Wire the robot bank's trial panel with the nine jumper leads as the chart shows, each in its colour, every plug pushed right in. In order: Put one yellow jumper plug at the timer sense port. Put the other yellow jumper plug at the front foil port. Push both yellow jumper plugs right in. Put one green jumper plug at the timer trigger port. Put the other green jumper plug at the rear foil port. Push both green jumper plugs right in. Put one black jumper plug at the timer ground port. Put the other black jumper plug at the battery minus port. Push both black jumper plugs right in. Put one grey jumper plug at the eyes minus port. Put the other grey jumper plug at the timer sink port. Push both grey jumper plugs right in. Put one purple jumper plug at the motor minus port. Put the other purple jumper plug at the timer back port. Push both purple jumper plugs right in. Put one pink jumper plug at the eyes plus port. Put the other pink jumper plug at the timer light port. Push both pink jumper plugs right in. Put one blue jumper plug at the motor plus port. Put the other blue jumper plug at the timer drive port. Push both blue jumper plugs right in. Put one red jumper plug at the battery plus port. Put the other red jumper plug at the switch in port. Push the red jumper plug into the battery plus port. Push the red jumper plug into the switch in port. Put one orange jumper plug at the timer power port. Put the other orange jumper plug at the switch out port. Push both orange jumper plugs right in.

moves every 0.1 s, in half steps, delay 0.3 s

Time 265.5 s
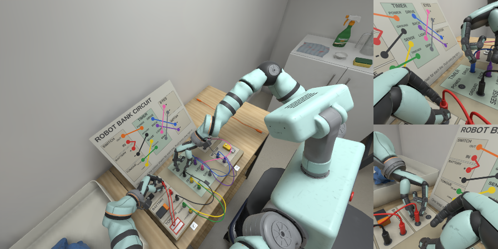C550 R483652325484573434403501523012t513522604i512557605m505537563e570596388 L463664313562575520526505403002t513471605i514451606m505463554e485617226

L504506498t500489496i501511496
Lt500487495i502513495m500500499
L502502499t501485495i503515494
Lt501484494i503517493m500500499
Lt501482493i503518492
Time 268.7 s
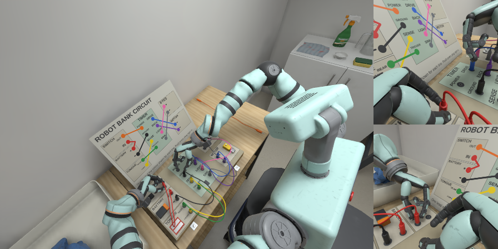C550 R483652325484573434403501523012t513522604i512557605m505537563e570596388 L463665313566573517526500403003t513473604i513451605m506464563e484616227

Lt503476490i505523488
L504496500500504500500t503477490m500500497
L503498501500518500500t503476490i505522489m500500497
L502500504500530500500
L502502504500536500500t502479491i504520490m500500497
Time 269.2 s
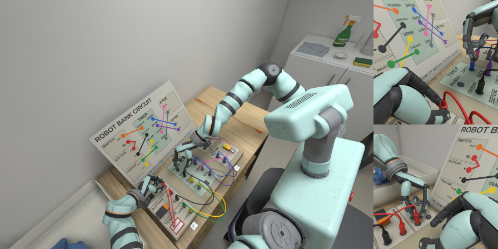C550 R483652325484573434403501523012t513522604i512557605m505537563e570596388 L463665313566573517525500403000t513471604i514453605m506463560e484616228

L502506504500534500500t503476490i505522489
L503506501500506500500m500500497
L503506497498476501500
L503504492498464501500t501477490m500500498
L506504493500462500500
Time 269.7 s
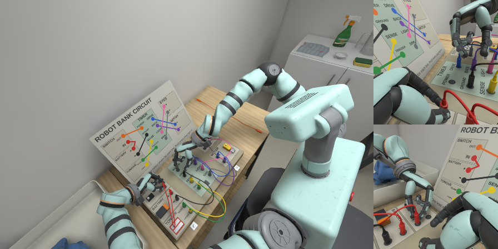C550 R483652325484573434403501524012t513522604i512557605m505537563e570596388 L463666313568573501500500400000t514471604i514453605m506463556e479616238

L504504494500460500500
L505504496500466500500t500477490m500499499
L504504498500494500500
L503504501500522500500
L502504505498534501500e471486554
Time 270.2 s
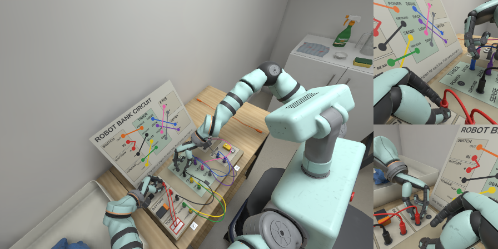C550 R483652325484573434403501523012t513522604i512557605m505537563e570596388 L463666313565573522533500406000t515471604i514453605m506463554e485618224

L502504505498538501500
L503504503500540500500
L505506502500534500500
L504506500498506501500
L505504496498476501500
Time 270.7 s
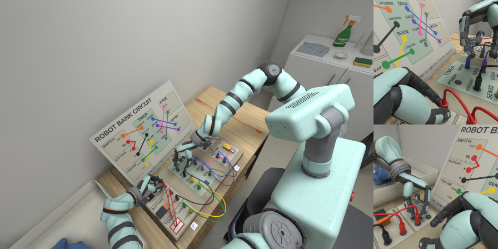C550 R483652325484573434403501524012t513522604i512557605m505537563e570596388 L462666313568573509514500401000t514471604i514453605m506462553e481615233

L506500493501464502500
L506500493501462502500
L504500494500460500500
L505502496500466500500
L504502500500494500500
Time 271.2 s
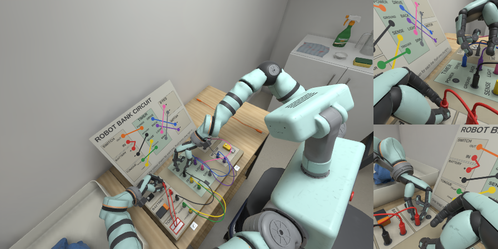C550 R483652324484573434403501523012t513522604i512557605m505537563e570596388 L463667313567573513519500402000t513471604i514453605m506462553e483616229

L503502503500520500500
L503502503500518500500
hold
hold
Lt500482493i503518492
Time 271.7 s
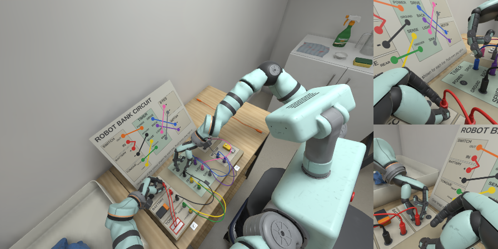C550 R483652325484573434403500524012t513522604i512557605m505537563e570596388 L463667313565573520528500404000t513471604i513453605m506462553e484617227

Lt500494498i501506498
L504500500498500501500t500501500i499500500
L504500500t500501500i499499500
Lt499502500i499499500
Lt500502500i500498500
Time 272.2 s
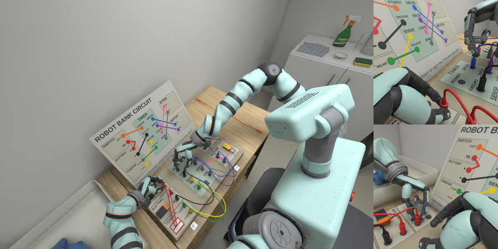C550 R483652325484573434403501523012t513522604i512557605m505537563e570596388 L462667313566573518526500403002t514471604i514452605m506462553e483617228

Lt499505500i499495500m500500501
Li499494500m500500503
Lm500500504
Lt500501500m500502504
Li500499500m500500503
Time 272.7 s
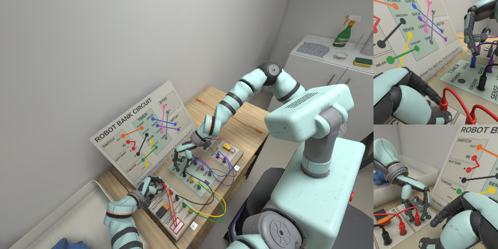C550 R483652325484573434403501523012t513522604i512557605m505537563e570596388 L463668313566573517526500403008t513476604i513448605m506462554e483617228

Lm500502504
L504494498
L499488498m499501503
L495480498
R504496500 L488470497m500499501
R504494505501498502500 L481458497500502500500m500499501
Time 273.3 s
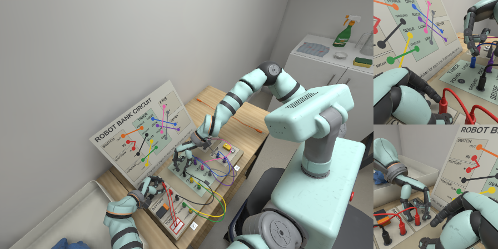C550 R483652325484573434403501523012t513522604i512557605m505537563e570596388 L462667313566573518526500403011t513478604i513444605m506465561e483617228

R506488515506496504500 L479448503500504500500
R508480529512494503500 L478440510500506500500
R511468545520490506500 L480434520500508500500e483478547
R514460557526486508500 L484434529499510498500
R519462568528484510500 L496440537497510499500
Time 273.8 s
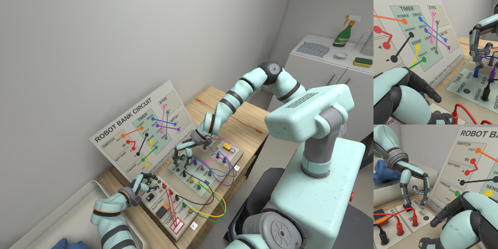C550 R483650328485576437402498521012t513522604i512557605m505537563e572596391 L456656313566573516523500403011t513478604i513444605m505464562e482615231

R524466575528482510500 L510452544497510499500
R530476579528480510500 L528468553499508498500
R535486581529480511500e542520547 L544482561500506500500
R539494585529480511500 L555492566500504500500
R542496586529480511500 L563496569499504498500
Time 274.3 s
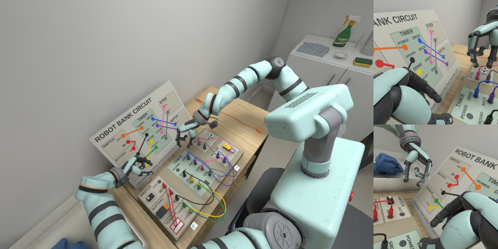C550 R488642348486589456401485503012t513522604i512557605m505537563e582600404 L456642324569572508514498401011t513478604i513444605m505464562e479609244

R541500589529480511500 L565500570
R541500589529478511500 L565498570499504498500
R543500588528478510500 L565498570499504498500
R543500588528480510500 L565500570499502498500
R543500588529480511500e550526524 L565500568499502498500e500486561
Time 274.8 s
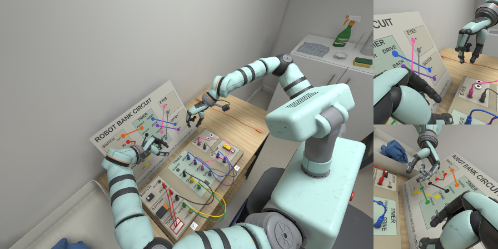C550 R498642371481595477405477481012t513522604i512557605m505537563e594605414 L471642341569572505510497401011t513478604i513444605m505464562e478606251

R543500588529478511500 L563498569499504498500
R543500588529478511500 L563500569499504498500
R541500589529480511500 L564500570499504498500
R540502587531480511500 L565500568
R539502585531480511500 L565500568500502500500
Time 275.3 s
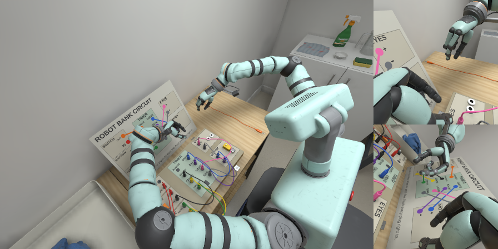C550 R509642396473596498414475456012t513522604i512557605m505537563e609613423 L488642360571571500506495400011t513478604i513444605m505464562e478603265

R532510582529482511500e529522507 L566504565499500498500
R519522579531484511500 L567510563499496498500
R503536571533490510500 L569518559499492498500e525492563
R489550564532494512500 L572524556499488498500e535482561
R480560559534494513500 L573528553499484498500e542478560
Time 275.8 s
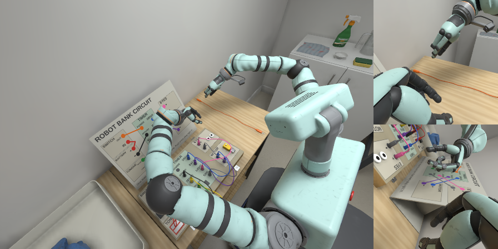C550 R518646423460589521427483433012t513522604i512557605m505537563e623622426 L508644381572570498504493400011t513478604i513444605m505464562e482601286

R475564557534496513500 L572532549499482498500e546480561
R476562550530498513500 L564536542499484498500e545488557
R476562541524498509500 L552540534500486500500e536502552
R481552530518498507500 L535538524500490500500e523508538
R484540518511500504500 L520536511e508518529
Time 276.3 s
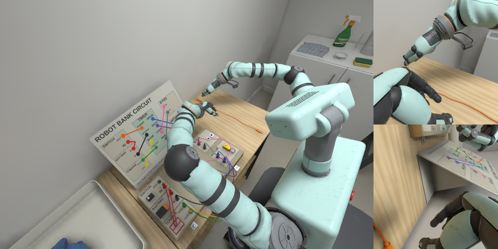C550 R513660440449576541432495427012t513522604i512557605m505537563e622630427 L526652395573568505515490402011t513478604i513444605m505464562e491595299

R490524507 L509528500502498499500e496522517
R496514500503500501500 L502518495
R498506496 L500506496
hold
hold
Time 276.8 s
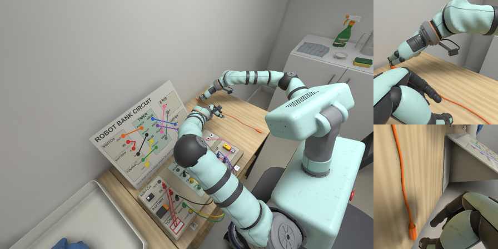C550 R509673447446568549433500426012t513522604i512557605m505537563e618639428 L532662400573568509521490403011t513478604i513444605m505464562e496598308

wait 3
R498494496 L498498496
R498494495 L496498495
R498496495
hold
L500496496
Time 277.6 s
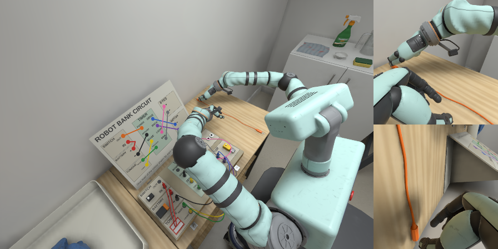C550 R509673447445568549433500426012t513522604i512557605m505537563e618639428 L532663400573568509521490403011t513478604i513444605m505464562e496598308

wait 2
R497500499
R493508503
R489514505500502500500
R489518505
R493516503
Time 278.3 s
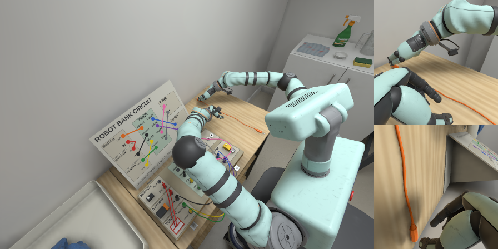C550 R508673447445568549433500426012t513522604i512557605m505537563e617639428 L532663400573568509521490403011t513478604i513444605m505464562e496598308

R497512499
R500508496
R500504496
R501500497
hold
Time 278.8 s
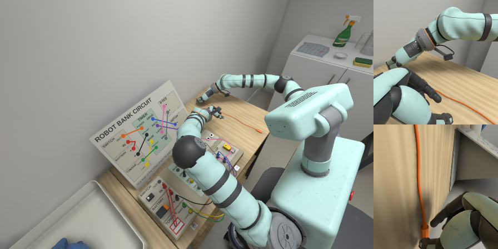C550 R506678449446568549433500426012t513522604i512557605m505537563e615643428 L532663400573568509521490403011t513478604i513444605m505464562e496598308

hold
Rt500502500i500497500
Rt500504500i500496500
Ri500495500
Rt501503500i501495500
Rt501503500i501495500
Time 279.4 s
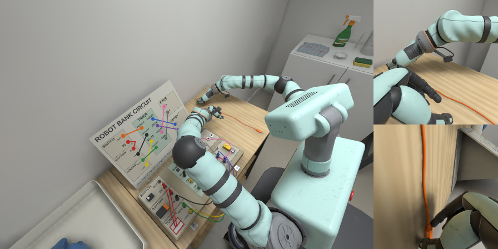C550 R506679449446568549433500426010t512523604i512555605m505537563e615643428 L532663400573568509521490403011t513478604i513444605m505464562e496598308

Rt500503500i501494500
Ri501494500
Rt500499500i500496499
Rt501504499i501494498m500500499
Rt501509497i502490496m500500497
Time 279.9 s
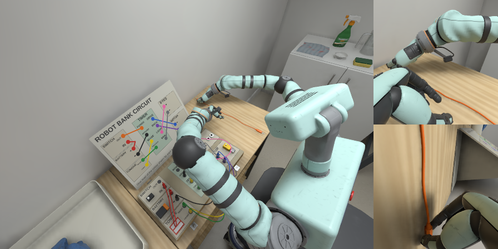C550 R506679449446568549433500426003t513528604i513550606m505537563e615643428 L532663400573568509521490403011t513478604i513444605m505464562e496598308

Rt501511497i502490496
Rt501512496i502489495m500500497
Ri502489496m500500497
Ri502488496
Rm500500497
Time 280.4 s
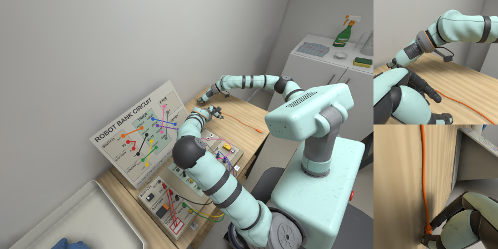C550 R506679449446568549433500426002t513528604i514548605m505537560e615643428 L532663400573568509521490403011t513478604i513444605m505464562e496598308

R500496496
R500492496
R502480495498502501500m500500498
R508458494494504501500t501507498i501492497m500500498
R513440494487508501500t501504499i500495498
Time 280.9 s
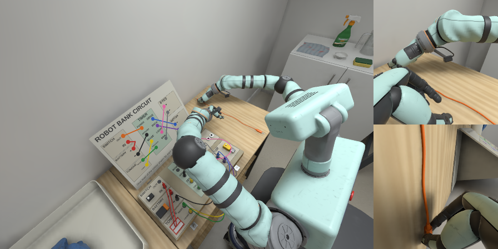C550 R506679449446568549433500426001t513529604i514548606m505537556e615643428 L532663400573568509521490403011t513478604i513444605m505464562e496598308

R517424495478516501500e506460499
R520412496472520501500t501505499e510454498
R520408496470520502500m500500501e514456496
R520410496470522502500
R521410497470522502500
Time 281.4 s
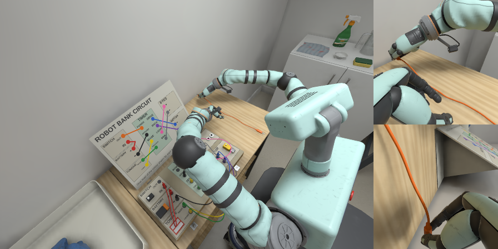C550 R509665448450574545426490434002t513528604i513548605m505537554e619633428 L532663400573568509521490403011t513478604i513444605m505464562e496598308

R520412496469522503500
R522414495469522505500i501495499
R524418494471520504500
R523420492470520502500
R521420493470522502500e504466489
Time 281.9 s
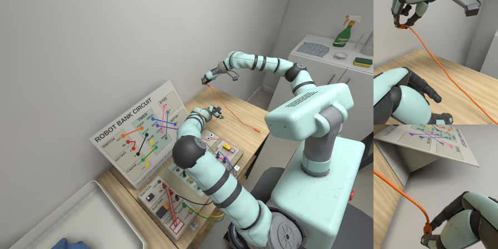C550 R514644448455583533416473454002t513528604i513548605m505537555e622624427 L532663400573568509521490403011t513478604i513444605m505464562e496598308

R521420493470522502500e503462488
R524422490472520501500
R527430486472520501500
R530432483471522504500
R536438478471522504500
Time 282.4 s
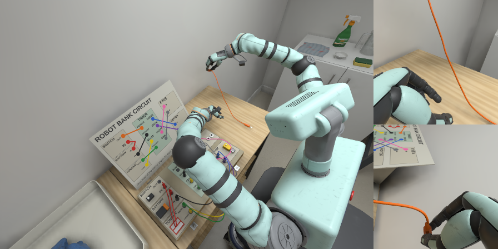C550 R521620446458590515409461484002t513528604i514548606m505537555e626613423 L532663400573568509521490403011t513478604i513444605m505464562e496598308

R539442474470520502500t501506498
R537448471470520502500t502507498i501493498
R538454468473520503500t501508498i501492497m500500499
R541464465475518502500t501509497i501490496m500501498
R544470461477516501500t501511497i501489496
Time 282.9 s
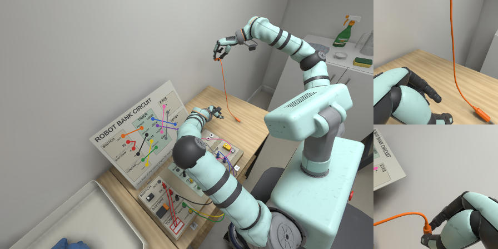C550 R529605441458591500410458511002t513528604i514548606m505537555e632608421 L532663400573568509521490403011t513478604i513444605m505464562e496598308

R543476459478514501500t501512496i502489496
R540482463481512502500
R531486471486510502500
R519490479491506500500
R508494488
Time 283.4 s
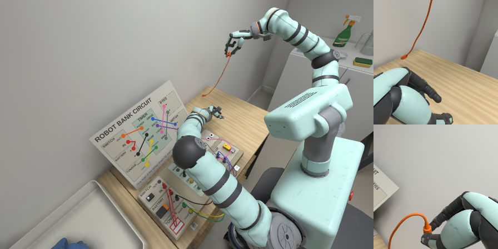C550 R541596432454588486415462536002t513529604i513548605m505538553e642606418 L532663400573568509521490403011t513478604i513444605m505464562e496598308

Rt501508497i501492497m500500499
Rt501505499i501495499m500499500
Rm500499501
Rt501505499m500499502
hold
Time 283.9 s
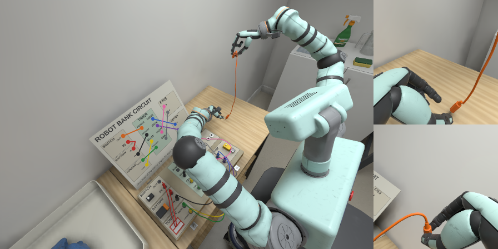C550 R545595427453586482417464543002t513529604i513548605m505538553e646606417 L532663400573568509521490403011t513478604i513444605m505464562e496598308

hold
hold
hold
hold
hold
